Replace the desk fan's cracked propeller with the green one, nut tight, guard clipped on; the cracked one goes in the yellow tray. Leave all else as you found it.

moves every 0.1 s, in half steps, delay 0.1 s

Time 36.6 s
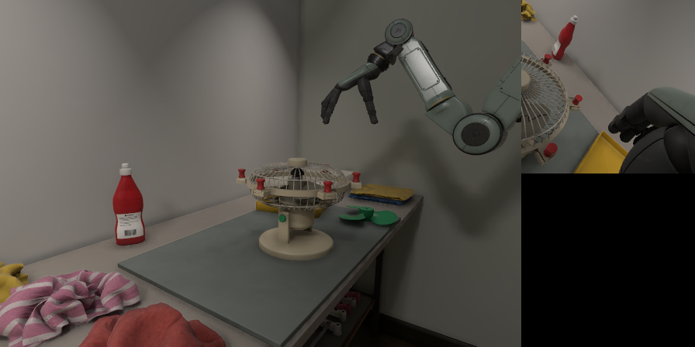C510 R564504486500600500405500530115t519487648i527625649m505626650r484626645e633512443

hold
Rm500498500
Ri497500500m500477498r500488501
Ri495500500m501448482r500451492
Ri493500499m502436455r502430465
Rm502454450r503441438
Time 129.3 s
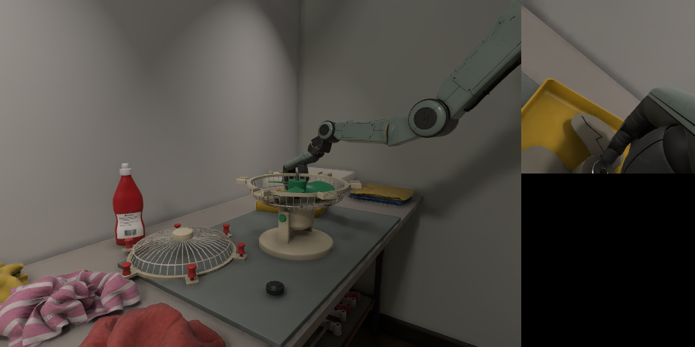C510 R531572541499600501417499556011t520535648i520578650m508553589r487548579e613503461

Rt501510498m500500496r500500497
Ri501491498m500500496r500500497
Rm500500496r500500497
Rm500500496r500501497
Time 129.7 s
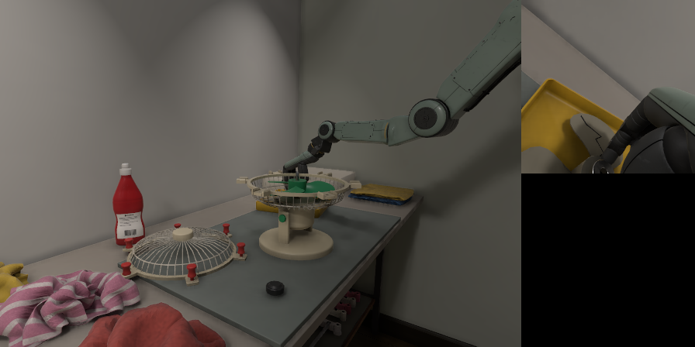C510 R531572541499600501417499556010t519537648i520578650m508553583r487548574e613503461

hold
Rm500500497r500501497
Rm500500497r500501497
hold
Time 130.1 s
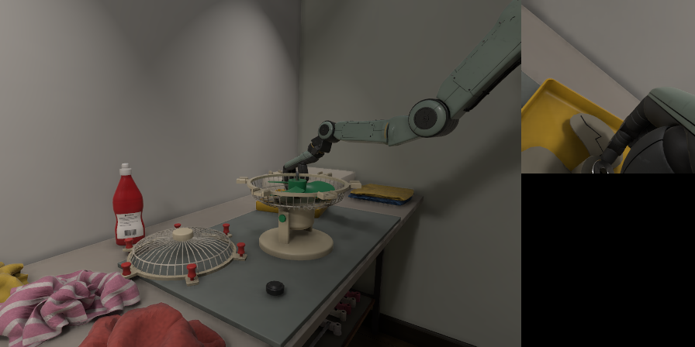C510 R531572541499600501417499556010t520537649i521578650m508553579r487550571e613503461

Rm500501498r500501498
hold
R500498500
R500486500
R500468500
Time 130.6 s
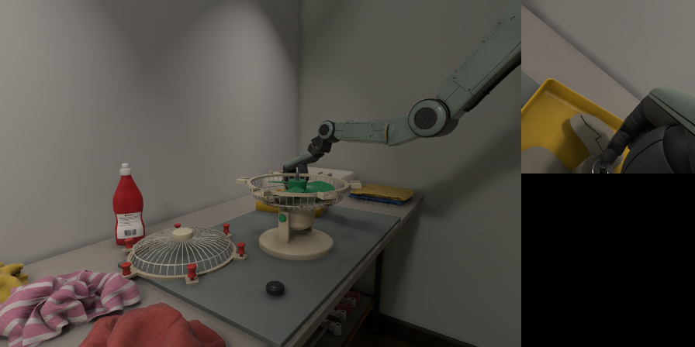C510 R531572541499600501417499556010t520537649i521578650m508554576r487551567e613503461

R500442500
R500420500
R500402500500498500500
R500390500500496500500
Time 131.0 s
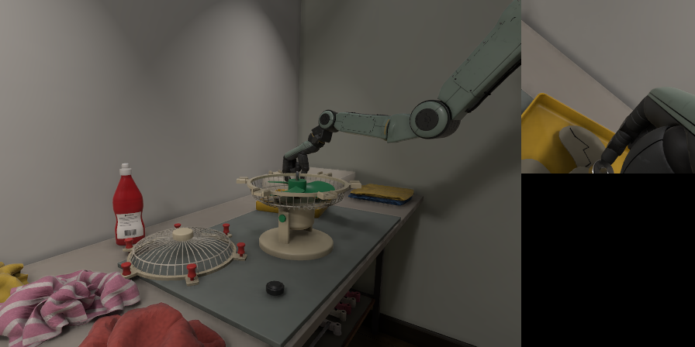C510 R531560541499600502417498556010t520537649i521578650m508554576r487551567e614504460

R499390496498494500500
R498398490498494498500
R497418470500494498500
R493442446
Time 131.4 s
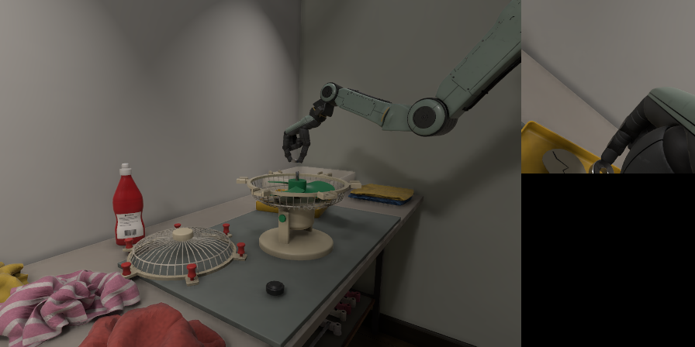C510 R531537540499600502415498553010t520537649i521578650m508554576r487551567e612502462

R491472418498494498500
R488488399498492500500
R488500386498492500500
R488502385500494498500
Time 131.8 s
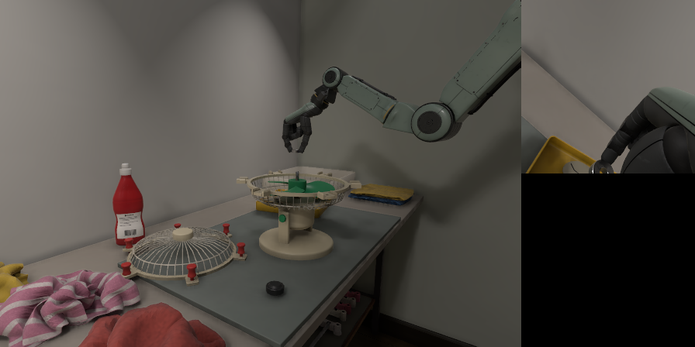C510 R530529523498600502413498549010t520537649i521578650m508554576r487551567e613507454

R488502385500494498500
R488500385498492500500
R488500385498492500500
R488502385498492498500
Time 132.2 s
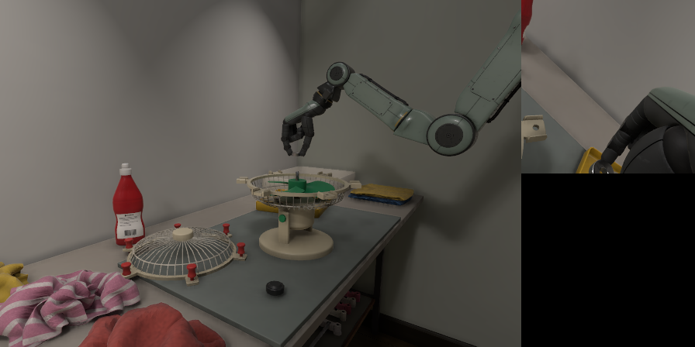C510 R527529498498600502411498545010t520537649i521578650m508554576r487551567e616514441

R488502385498492498500
R488500385498494498500
R488500386498494500500
R489502392498494500500
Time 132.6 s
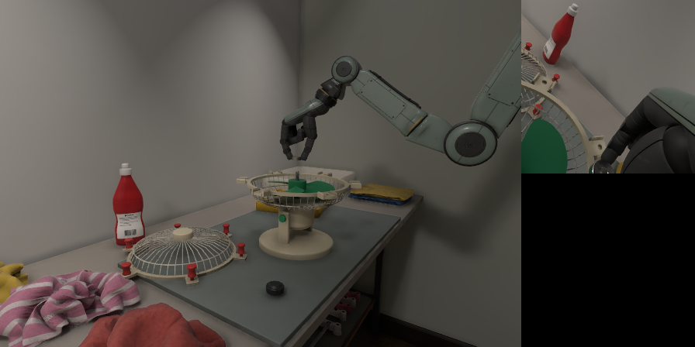C510 R524529473499600502409498541010t520537649i521578650m508554576r487551567e619518430

R491506408
R493508428
R497510454498498500500
R498506474
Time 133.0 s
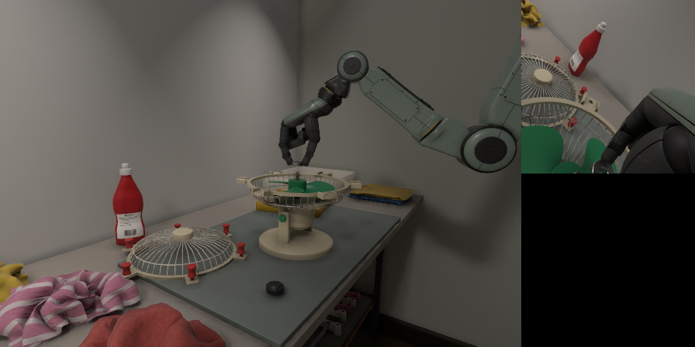C510 R522530453499600501408498538010t520537649i521578650m508554576r487551567e622520422

R498504488
R499502496
hold
hold
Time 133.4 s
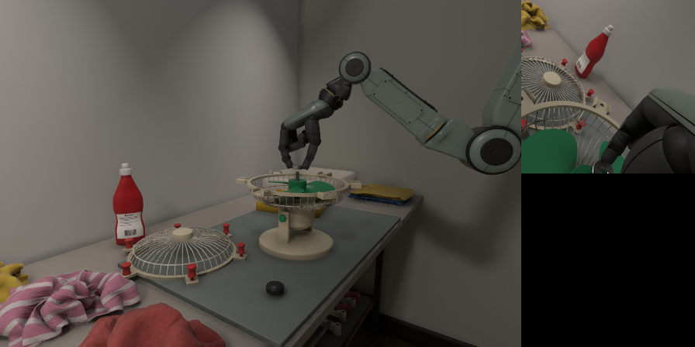C510 R522531449498600501407498538010t520537649i521578650m508554576r487551567e622520421

R500502502
R501504504
R500506502
R500506500t502508498r500501500
R500506500
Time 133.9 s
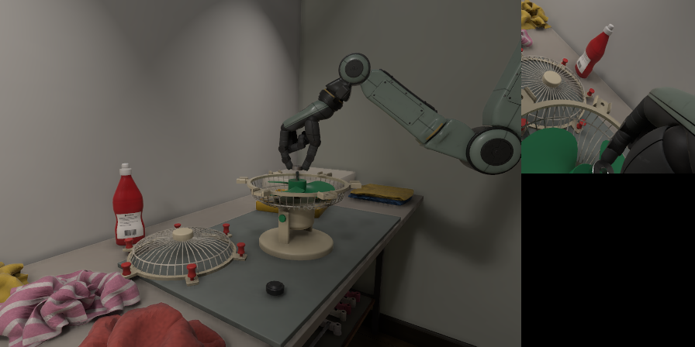C510 R522532449499600501407498538010t520537649i521578650m508554576r487551567e623520421

R500506500
R500506500
R500506500
R500504500
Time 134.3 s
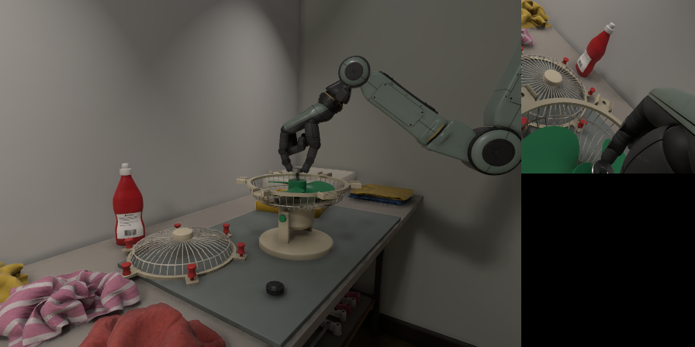C510 R522534449498600501407498538010t520537649i521578650m508554576r487552567e623520421

hold
hold
R500508500
R500518500
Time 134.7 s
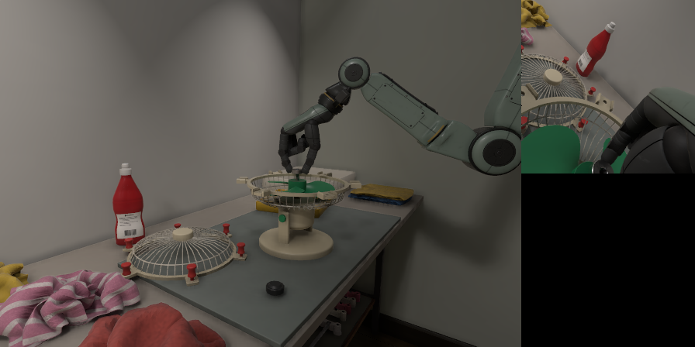C510 R522534449498600501407498538010t520537649i521578650m508554576r487552567e624520421

R500522500
R500518500
R500510500
R500504500
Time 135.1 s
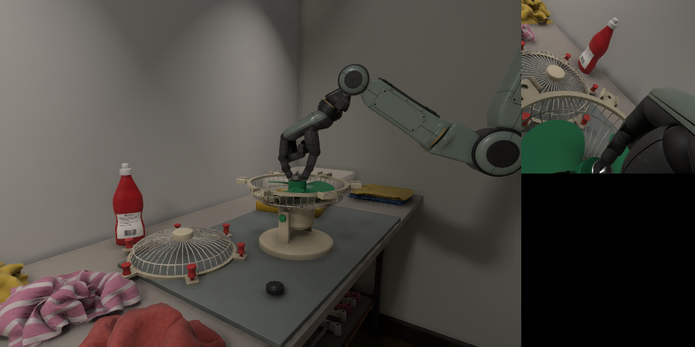C510 R522538449499600501407498538010t520537649i521578650m508554576r487552567e625521420

hold
hold
Rt500504499i500495499
Rt500499500i500499500
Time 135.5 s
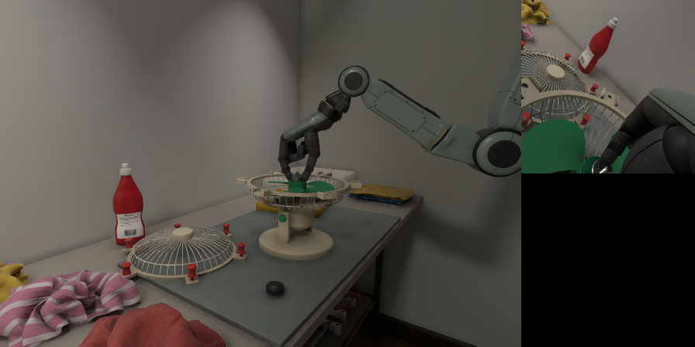C510 R522539449498600501407498538010t520536649i521578650m508554576r487552567e626521420

Ri500501500
hold
Rt500499500i500501500
Ri500501500
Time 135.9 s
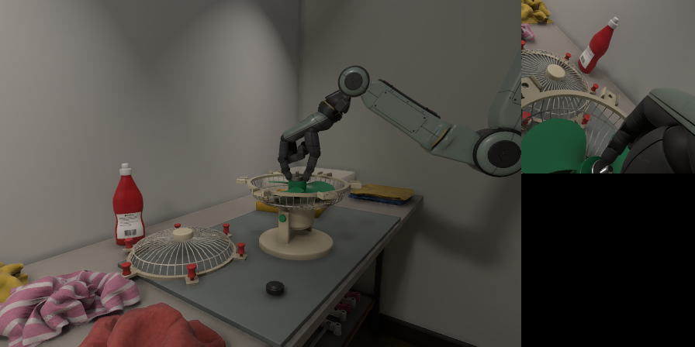C510 R522539449498600501407498538013t520535649i520580650m508554576r487552567e626521420

Rt500494500i499505500m500500501r500500501
Rt500489500i499508500m500499506r500498505
Rt500484500i499510500m500498509r500497508
Rt500487500i500511500m500498509r500497508
Rt500491500i500510500m500500507r500499506
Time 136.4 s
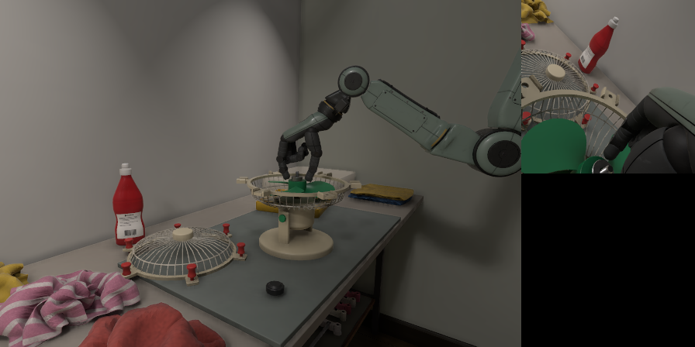C510 R522539449499600501407498538027t520524649i519588650m508552582r487550572e626521420

Ri500505500r500500504
Rm500501503
Rr500500502
hold
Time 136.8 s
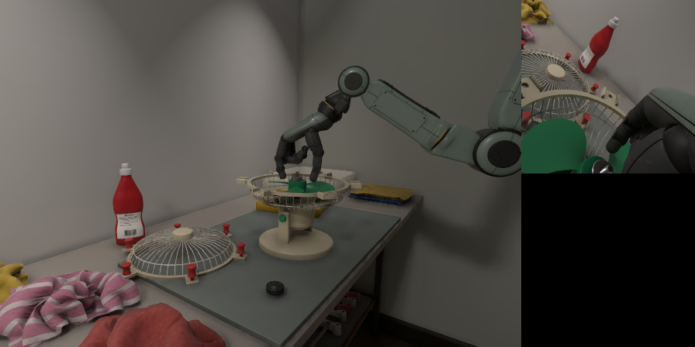C510 R522539449498600501407498538040t520515649i519597650m508553589r487548579e626521420

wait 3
R500492500
R500476500
R500464500
R500458500
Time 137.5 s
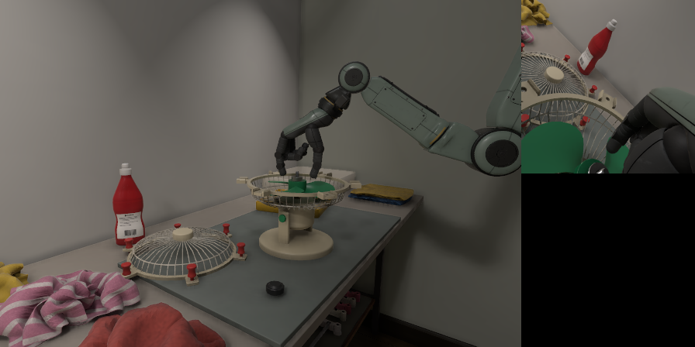C510 R522536449498600501407498538040t520515649i519597650m508553590r487548580e625521420

R500466500
R500482500
hold
hold
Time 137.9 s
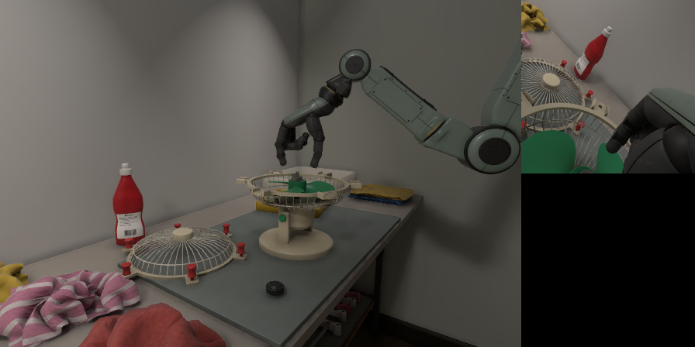C510 R522530449498600501407498538040t520515649i519597650m508553590r487548580e622520421

hold
Rt499499500i500502500m500500501
Rt499493501i502509501m499501513
Rt500483501i506518501m498517540
Rt500477499i507523499m499543554
Rt500480498i507515499m501568543
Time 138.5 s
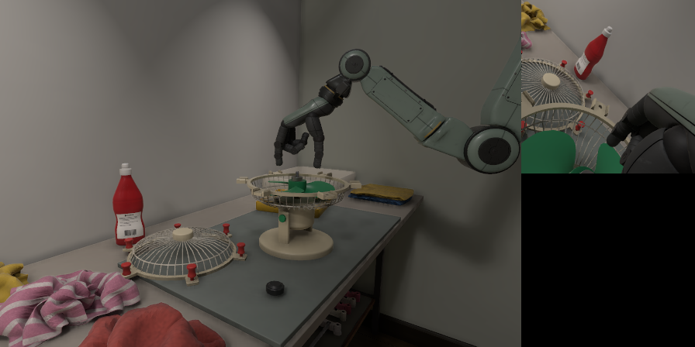C510 R522530449498600501407498538063t519503650i523611652m506559619r487548580e622520421

Rt500488498i506510498m502548520
Rm502530502
Rm501512499
Ri501503499
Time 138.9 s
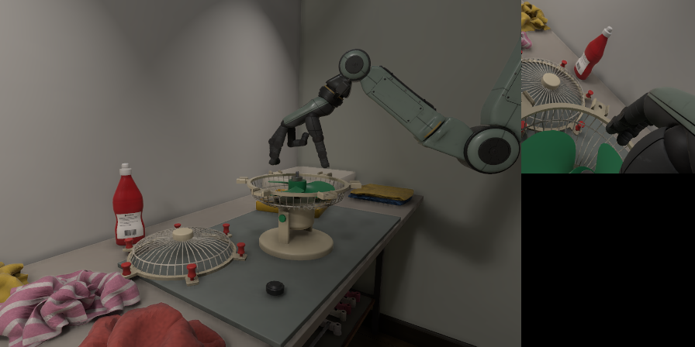C510 R522530449498600501407498538114t519487648i530622650m508620650r487548580e622520421

R498500490t500503501i501498500m500493500
R494500473500496500500t500506501i500494500m500488500
R485498446500492500500t500509501i500492500m500488500
R479496420500490500500t500510500i500493498m500491500
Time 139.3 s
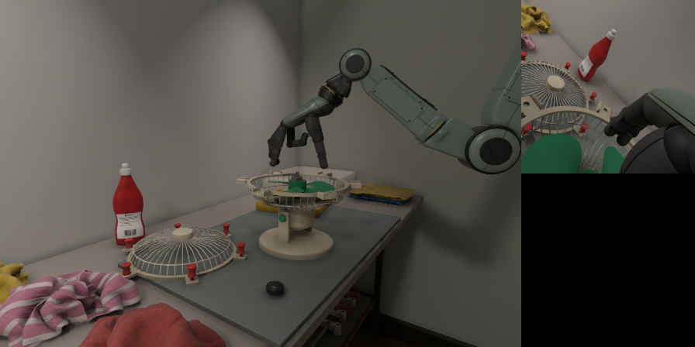C510 R521530445498600501407498536104t519492649i530616651m508615650r487548580e621520420

R476496403500486498500t500510500i500493499m500491500
R473496395500482498500t500511500i500492500m500490500
R472496391500480500500t500511500i500491500m500489500
R472496391500480500500t500511500i500490500m500495500
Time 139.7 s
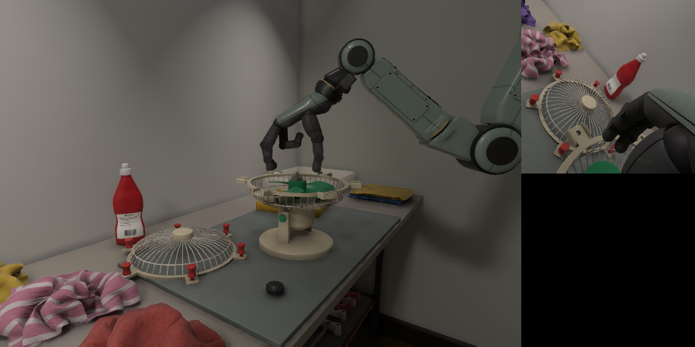C510 R515529423499600501403499525080t519505649i530607650m508603650r487548580e618519415

R473500393500480498500t500509500i500491500m500495500
R473512395498478498500t500503500i500496500m500497500
R477534406498478500500t500503500i500497500
R482560426498478500500t500502500m500498500
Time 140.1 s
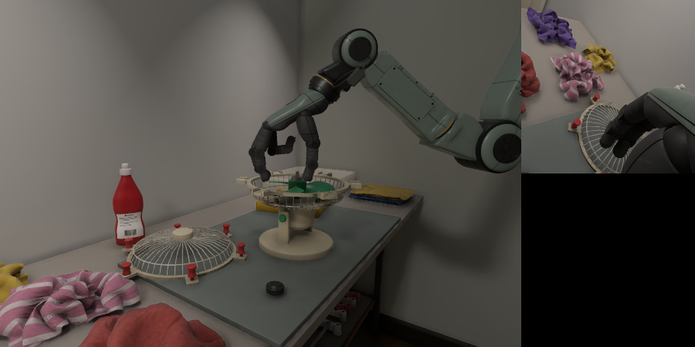C510 R509531400500600501400500509063t520514649i530597650m508597650r487548580e613517409

R488584451498480500500t500511499i500494499m500495499r500500497
R494602473498480500500t500501500i500499500m500499500r499500500
R498610486498482500500m500501500r500500501
R499614494498484500500
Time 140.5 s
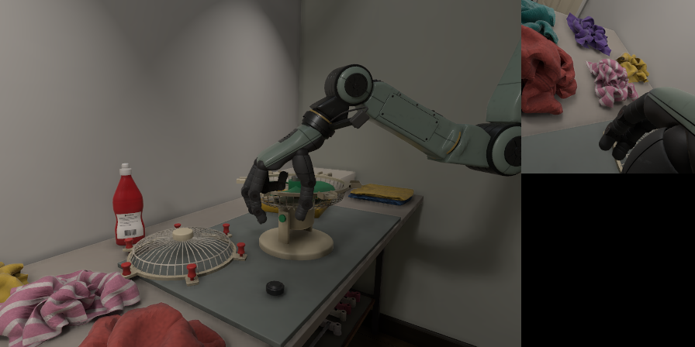C510 R507550390501600501400501493055t520520649i530594650m508594649r486548579e616518407

R500606498498488502500
R500592500498492502500
R500570502
R501546504
